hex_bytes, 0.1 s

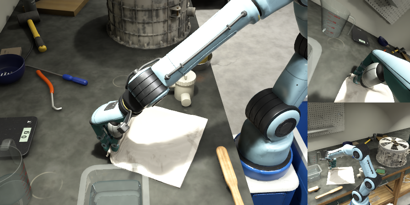R -134 726 666, 2 100 -1, -91 2 42, 1, tips 17 44 149, 26 62 150, 5 62 150, -15 57 145, -33 60 130. Camera 781, -1 65 76, 100 1 0

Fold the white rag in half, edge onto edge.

80471476D800800800FFF800800800800800800800800800800800800800800800
